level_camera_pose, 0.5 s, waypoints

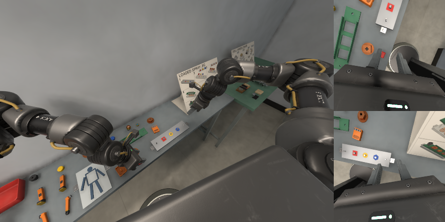R 140 480 442, -33 93 18, 48 0 88, 42. L -124 522 189, 28 92 27, 70 0 -71, 42. Base. Camera 631, 0 74 67, 100 0 0
R535620360467593518548500588042 L469631297528592527570500429042 B500500500

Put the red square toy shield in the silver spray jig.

L465633298528593524564500423042
